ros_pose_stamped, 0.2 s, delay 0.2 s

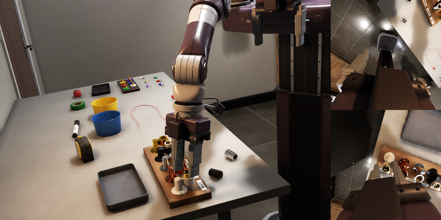R 647 -21 970, 22 -2 -98, -12 -99 -1, 38. L 342 78 1197, 0 0 -100, 0 -100 0, 94. Camera 1222 435 1394, -71 -61 -35, -61 78 -13
right_pose: {position: {x: 0.6475, y: -0.0211, z: 0.9695}, orientation: {x: 0.992, y: -0.062, z: 0.111, w: 0.004}}
right_gripper: {position: 0.0377}
left_pose: {position: {x: 0.3422, y: 0.0783, z: 1.1971}, orientation: {x: -1.000, y: 0.000, z: 0.001, w: 0.000}}
left_gripper: {position: 0.0940}

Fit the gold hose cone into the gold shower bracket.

right_pose: {position: {x: 0.6474, y: -0.0213, z: 0.9642}, orientation: {x: 0.992, y: -0.061, z: 0.113, w: 0.004}}
left_pose: {position: {x: 0.3417, y: 0.0783, z: 1.1972}, orientation: {x: -1.000, y: 0.000, z: 0.001, w: 0.000}}
